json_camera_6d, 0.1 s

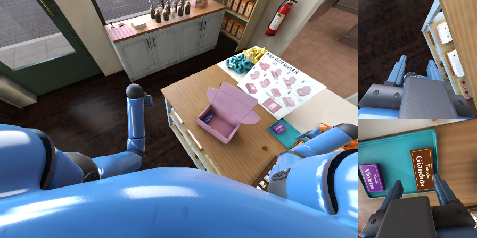R 775 144 734, 13 39 91, 56 73 -39, 70. L -202 -92 777, 1 15 99, 100 4 -2, 49. Base. Camera 787, 0 -48 -88
{"right": {"position": [0.775, 0.144, 0.734], "rotation": [0.820, -0.560, 0.116, 0.556, 0.733, -0.391], "gripper": 0.070}, "left": {"position": [-0.202, -0.092, 0.777], "rotation": [0.044, -0.987, 0.152, 0.999, 0.042, -0.018], "gripper": 0.049}, "base": [0.000, 0.000, 0.000]}

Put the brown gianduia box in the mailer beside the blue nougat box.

{"right": {"position": [0.788, 0.146, 0.739], "rotation": [0.823, -0.558, 0.105, 0.549, 0.735, -0.399], "gripper": 0.070}, "left": {"position": [-0.202, -0.092, 0.777], "rotation": [0.044, -0.987, 0.153, 0.999, 0.042, -0.018], "gripper": 0.049}, "base": [0.000, 0.000, 0.000]}
